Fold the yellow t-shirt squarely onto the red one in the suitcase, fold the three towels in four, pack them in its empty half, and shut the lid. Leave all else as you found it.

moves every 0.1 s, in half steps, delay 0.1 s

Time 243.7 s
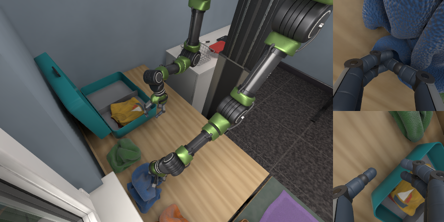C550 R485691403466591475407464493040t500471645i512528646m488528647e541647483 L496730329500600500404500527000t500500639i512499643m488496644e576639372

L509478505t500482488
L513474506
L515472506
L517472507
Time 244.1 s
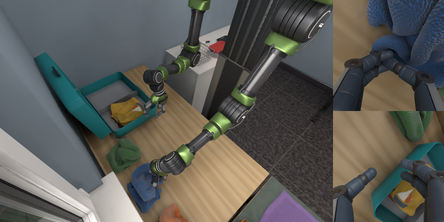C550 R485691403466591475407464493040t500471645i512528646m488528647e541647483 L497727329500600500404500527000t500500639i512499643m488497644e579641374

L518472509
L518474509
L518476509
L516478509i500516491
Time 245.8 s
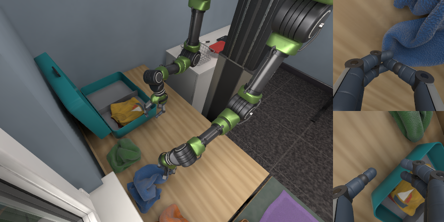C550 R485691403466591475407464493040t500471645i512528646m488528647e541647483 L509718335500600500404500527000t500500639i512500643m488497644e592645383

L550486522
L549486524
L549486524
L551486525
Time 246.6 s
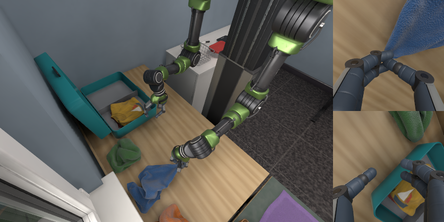C550 R485691403466591475407464493040t500471645i512528646m488528647e541647483 L524714342500600500404500526000t500500639i512500643m488497644e606647394

L549490524500492500500
L551492525500492500500
L551492525500490500500
L551492527500490500500
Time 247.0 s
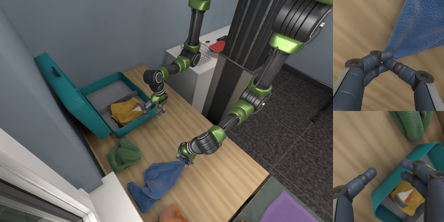C550 R485691403466591475407464493040t500471645i512528646m488528647e541647483 L532713345500600500403500522000t500500639i512500643m488497644e612647400

L549492526500490500500
L549492526500490500500
L549492524500492500500
L551492525500492500500
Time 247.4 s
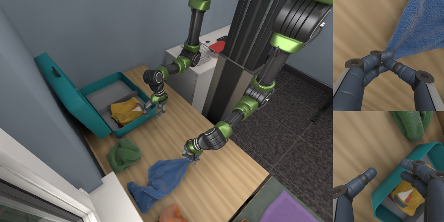C550 R485691403466591475407464493040t500471645i512528646m488528647e541647483 L540711349500600501401500517000t500500639i512500643m488497644e619646406

L551490527500492500500
L551492527500490500500
L551492527501490498500
L549492526499490498500
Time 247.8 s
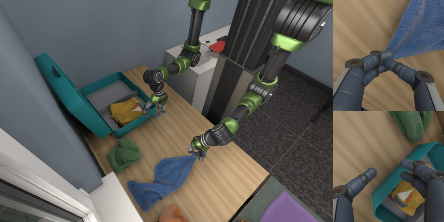C550 R485691403466591475407464493040t500471645i512528646m488528647e541647483 L548710353500600501401500512000t500500640i512500643m488497644e624644413

L549492526498490499500
L549492524500490500500
L547492524500492500500
L540492520500494500500
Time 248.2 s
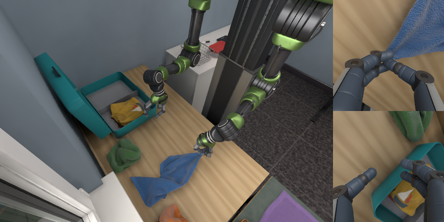C550 R485691403466591475407464493040t500471645i512528646m488528647e541647483 L555709357500600500400500507000t500500640i512500643m488497644e629641420

L531494517500496500500
L520496510500496500500
hold
hold
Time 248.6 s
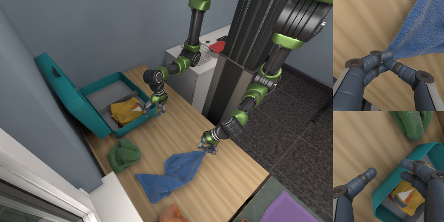C550 R485691403466591475407464493040t500471645i512528646m488528647e541647483 L559708359500600500400500505000t500500640i512500643m488497644e631640424

hold
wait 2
L499498502
L492490500498500501500
L483478495496500505500
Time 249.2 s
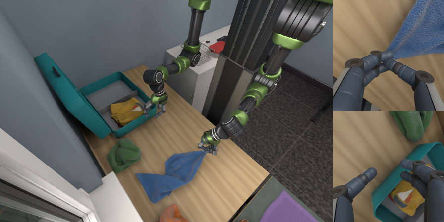C550 R485691403466591475407464493040t500471645i512528646m488528647e541647483 L559708359500600500400500505000t500500640i512500643m488497644e631640424

L473466492493500510500
L467458491490500514500
L461454489487500515500
L460450489487500515500
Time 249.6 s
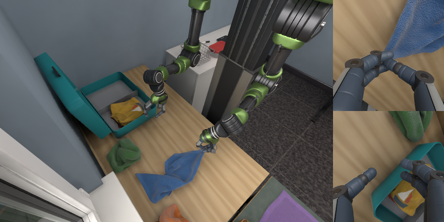C550 R485691403466591475407464493040t500471645i512528646m488528647e541647483 L554702357494600496400494505000t500500640i512500643m488497644e632640423

L456448488487500515500
L456446488487500517500
L456446488487500517500
L457446490489500518500
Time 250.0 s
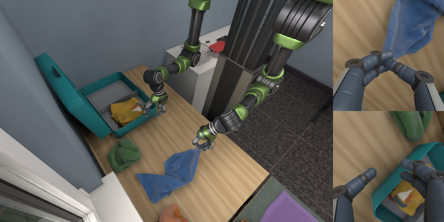C550 R485691403466591475407464493040t500471645i512528646m488528647e541647483 L547694355486598489401486505000t500500640i512500643m488497644e634640421

L457446492489500516500
L456446494489502516500
L455444496487502515500
L455444498487502515500
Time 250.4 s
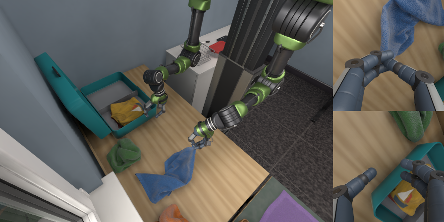C550 R485691403466591475407464493040t500471645i512528646m488528647e541647483 L539686353477596483403478507000t500500640i512500643m488497644e634640418

L456444500487502515500t500481487
L456444500487502515500
L456444502487502515500
L456446502487502515500
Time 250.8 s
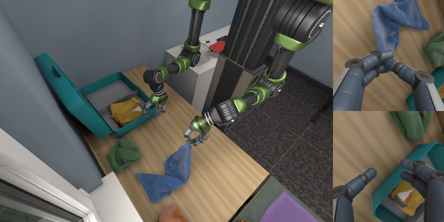C550 R485691403466591475407464493040t500471645i512528646m488528647e541647483 L532677353470592477405471510000t500500640i512500643m488497644e635641415

L456446502487502515500
L456446500487502515500
L456444500487502515500
L458442503487502515500
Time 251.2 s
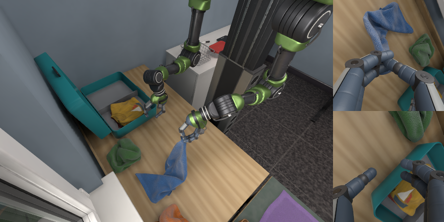C550 R485691403466591475407464493040t500471645i512528646m488528647e541647483 L524668353462588471407464513000t500500640i512500643m488497644e634642412

L461442506487502515500
L464440509485502517500
L466438509485504517500
L468436512483504516500
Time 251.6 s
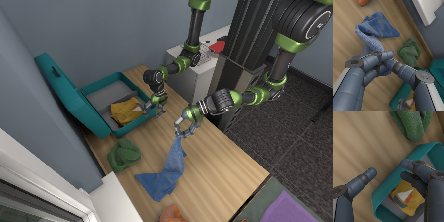C550 R485691403466591475407464493040t500471645i512528646m488528647e541647483 L518659353455582465411458517000t500500640i512500643m488497644e633643408

L468438512485504517500
L470438512483504516500
L471440513484504518500
L472442511485504517500
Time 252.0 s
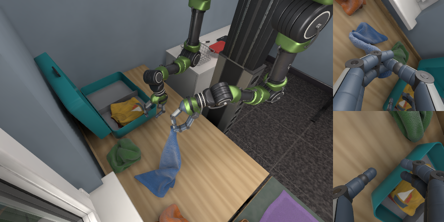C550 R485691403466591475407464493040t500471645i512528646m488528647e541647483 L513649355447574459415452523000t500500640i512500643m488498644e633643406

L476448510487502515500
L479456509489502511500
L486470506
L493482504
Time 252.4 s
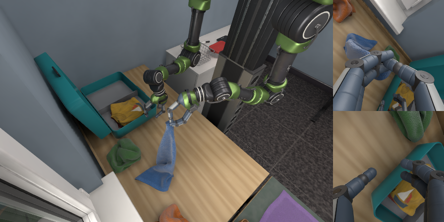C550 R485691403466591475407464493040t500471645i512528646m488528647e541647483 L509642356441568455419448527000t500500640i512500643m488498644e631644404

hold
hold
hold
hold
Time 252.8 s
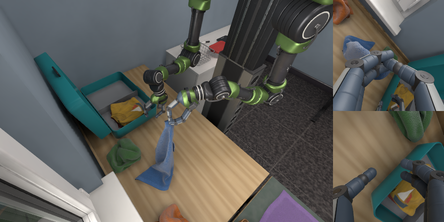C550 R485691403466591475407464493040t500471645i512528646m488528647e541647483 L508641356441567455419448528000t500500640i512500643m488498644e631644403

R502496501 L503496503
R502484501e500486500 L503484503e502484501
R502466501e500468500 L501466502e502466501
R501446502e500450500 L501446502e500450500
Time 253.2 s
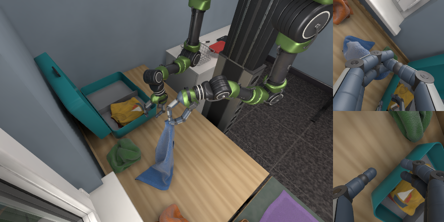C550 R485689403466591475407464493040t500471645i512528646m488528647e541646483 L508639356441567455419448528000t500500640i512500643m488498644e631642403

R501432502e500442500 L501432502e496444499
R501430502e498442499 L503430503e496442499
R501436502e498442499 L502434501e498444499
R502440501e498442499 L502440501e498444499
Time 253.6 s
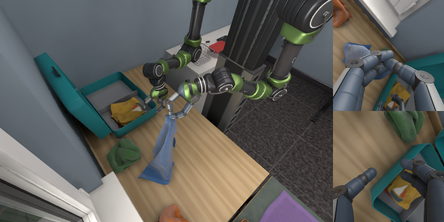C550 R485679403466591475407464493040t500471645i512528646m488528647e541637483 L508629356441567455419448528000t500500640i512500643m488498644e631633403

R502446501e500444500 L502446501e502442501
R502456501e501444502 L501456502e506442502
hold
R501488502
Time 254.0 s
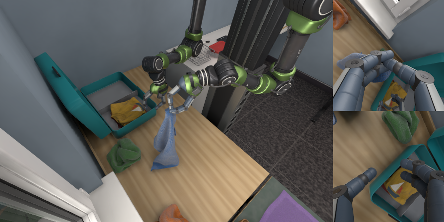C550 R485671403466591475407464493040t500471645i512528646m488528647e541628483 L508621356441567455419448528000t500500640i512500643m488498644e631624403

hold
hold
hold
hold
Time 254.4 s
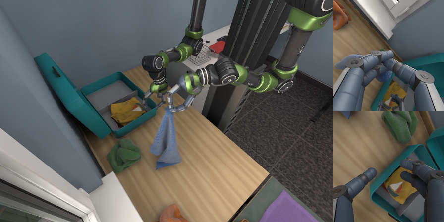C550 R485671403466591475407464493040t500471645i512528646m488528647e541627483 L508621356441567455419448528000t500500640i512500643m488498644e631624403

hold
hold
hold
hold
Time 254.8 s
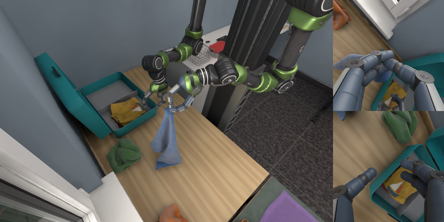C550 R485671403466591475407464493040t500471645i512528646m488528647e541627483 L508621356441567455419448528000t500500640i512500643m488498644e631624403

hold
hold
hold
hold
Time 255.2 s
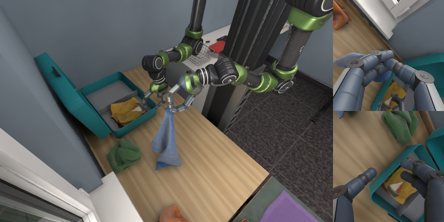C550 R485671403466591475407464493040t500471645i512528646m488528647e541627483 L508621356441567455419448528000t500500640i512500643m488498644e631624403

hold
hold
hold
hold
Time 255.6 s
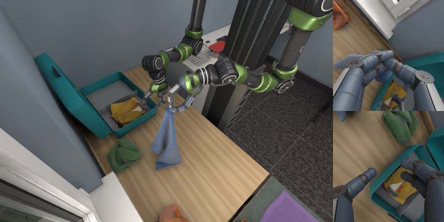C550 R485671403466591475407464493040t500471645i512528646m488528647e541627483 L508621356441567455419448528000t500500640i512500643m488498644e631624403

hold
hold
hold
hold
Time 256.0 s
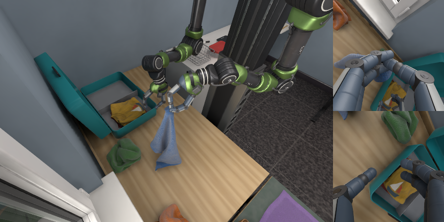C550 R485671403466591475407464493040t500471645i512528646m488528647e541627483 L508621356441567455419448528000t500500640i512500643m488498644e631624403

hold
hold
hold
hold
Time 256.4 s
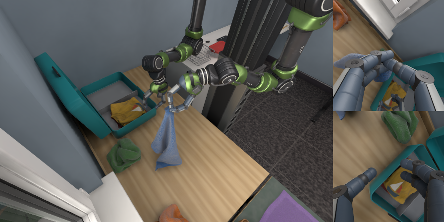C550 R485671403466591475407464493040t500471645i512528646m488528647e541627483 L508621356441567455419448528000t500500640i512500643m488498644e631624403

hold
hold
hold
hold
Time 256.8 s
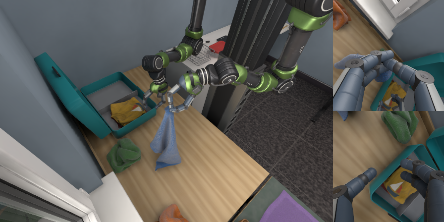C550 R485671403466591475407464493040t500471645i512528646m488528647e541627483 L508621356441567455419448528000t500500640i512500643m488498644e631624403

hold
hold
hold
hold
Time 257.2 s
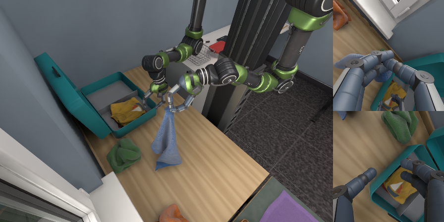C550 R485671403466591475407464493040t500471645i512528646m488528647e541627483 L508621356441567455419448528000t500500640i512500643m488498644e631624403

hold
hold
hold
hold
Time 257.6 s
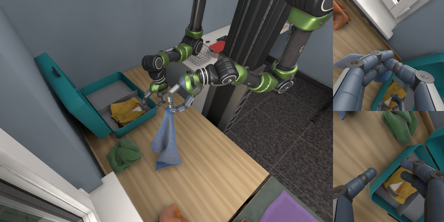C550 R485671403466591475407464493040t500471645i512528646m488528647e541627483 L508621356441567455419448528000t500500640i512500643m488498644e631624403

R505502504492498498500t500499500i500501500m500501500
R509506505485496494500t500498500i500502500m500502500
R514512508474492491500
R518516509466490488500t500497500i500503500m500503500
